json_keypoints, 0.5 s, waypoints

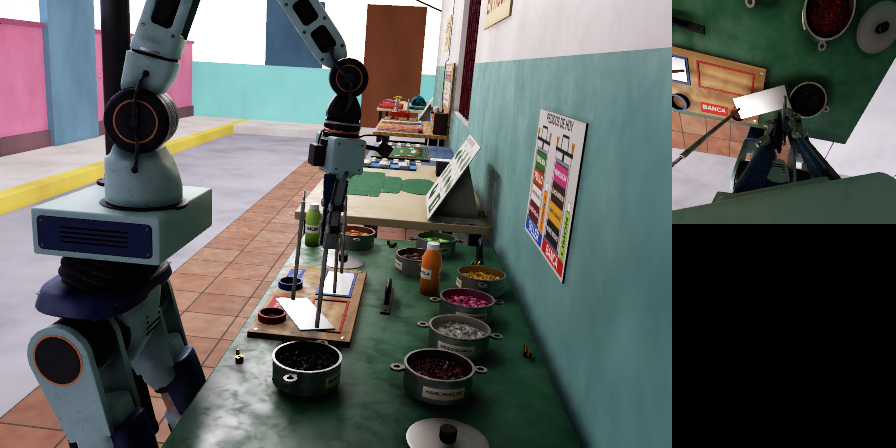R 354 49 246, -6 -2 -100, 48 -88 -1, 8. Base. Camera 492 -1027 548, -11 96 -25, 99 13 5
{"arm": {"points": [362.0, 52.4, 365.4, 347.8, 61.6, 245.8, 361.1, 37.3, 245.5]}, "base": [0.0, 0.0, 0.000]}

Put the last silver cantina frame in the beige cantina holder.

{"arm": {"points": [356.9, 136.4, 350.4, 347.0, 144.3, 230.6, 349.8, 124.5, 230.7]}, "base": [-0.2, 0.3, 0.000]}
